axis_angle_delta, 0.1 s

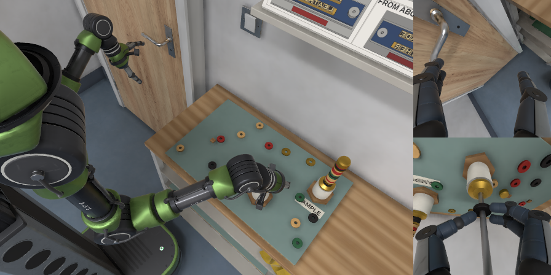R 484 -407 946, 40 24 -88, -44 90 4, 20, tips 0 -17 128, 12 20 131, -12 19 132. L 529 258 998, 64 10 -76, -61 -53 -59, 126, tips 0 75 145, 12 -74 147, -12 -74 147. Base. Camera 80 -552 1775, 39 39 -83, 68 -73 -2

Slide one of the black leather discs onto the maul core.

right position: 0.0 0.0 -2.9; rotation: 0.54 -0.47 -0.69 0.1; gripper: 0.5; thumb: 0.0 1.0 -0.5; index: 0.0 -0.9 -0.4; middle: 0.0 -0.8 -0.4
left position: 0.1 0.0 0.0
base: 0.0 0.0 0.0
